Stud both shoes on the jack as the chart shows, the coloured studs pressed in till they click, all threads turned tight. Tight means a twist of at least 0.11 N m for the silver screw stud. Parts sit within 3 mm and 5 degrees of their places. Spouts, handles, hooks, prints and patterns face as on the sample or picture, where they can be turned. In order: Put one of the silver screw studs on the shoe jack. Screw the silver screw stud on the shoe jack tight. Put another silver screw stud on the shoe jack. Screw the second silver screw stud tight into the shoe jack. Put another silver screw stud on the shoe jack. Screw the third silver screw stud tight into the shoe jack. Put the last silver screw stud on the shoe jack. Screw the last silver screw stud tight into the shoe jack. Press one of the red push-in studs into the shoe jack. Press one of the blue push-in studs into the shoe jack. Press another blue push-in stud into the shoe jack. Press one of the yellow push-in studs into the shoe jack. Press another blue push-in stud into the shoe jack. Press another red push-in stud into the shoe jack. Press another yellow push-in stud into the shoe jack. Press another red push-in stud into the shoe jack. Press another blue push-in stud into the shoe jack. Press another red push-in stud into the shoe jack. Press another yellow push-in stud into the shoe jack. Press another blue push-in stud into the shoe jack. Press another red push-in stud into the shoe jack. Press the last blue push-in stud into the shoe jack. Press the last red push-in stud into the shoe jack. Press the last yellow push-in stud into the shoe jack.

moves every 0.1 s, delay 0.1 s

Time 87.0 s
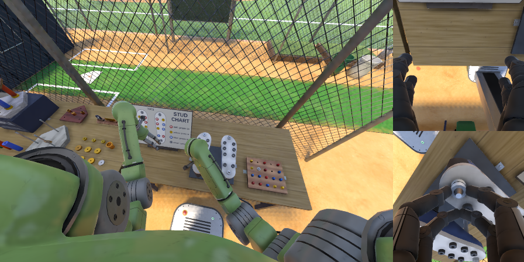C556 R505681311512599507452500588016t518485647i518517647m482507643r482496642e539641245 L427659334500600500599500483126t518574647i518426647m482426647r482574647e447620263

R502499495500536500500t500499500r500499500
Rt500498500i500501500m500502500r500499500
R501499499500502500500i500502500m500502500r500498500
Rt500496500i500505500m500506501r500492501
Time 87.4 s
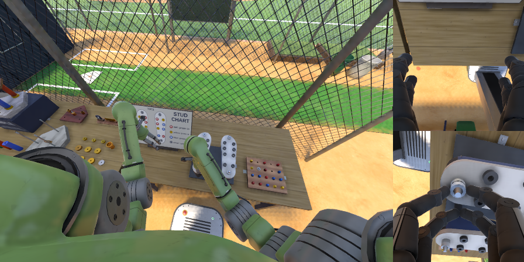C556 R505681310514599501494500600021t518481647i518519647m482509643r482494643e538641248 L427659334500600500599500483126t518574647i518426647m482426647r482574647e447620264

R501500498t500495499m500509502r500489502
Rt500497499i500502499m500509502r500488503
R501500499500498500500m500507502r500491502
R500500502500480500500t500501500m500505502r500494502
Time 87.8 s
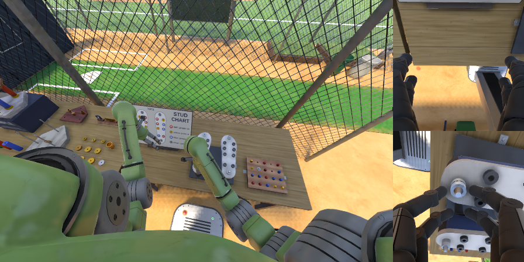C556 R505681310514599501493500600028t518477646i518522646m482518645r482482645e538641248 L427659334500600500599500483126t518574647i518426647m482426647r482574647e447620263

R499500504500457500500e503497495 Le500501500
R497499505500444500500
R496499505500441500500m500501500
R495500504500440500500
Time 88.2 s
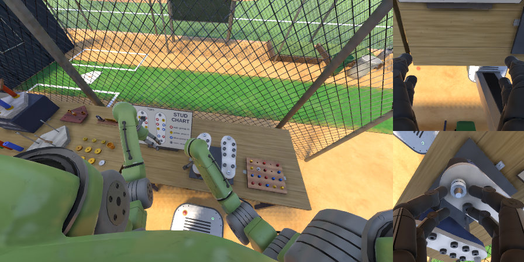C556 R504682312511599509436500577028t518478646i518522646m482521647r482479646e539641246 L427660334500600500599500483126t518574647i518426647m482426647r482574647e447621264

R494499503500440501500
R493499501500441501500
R493499499500441500500
R493500498500441500500
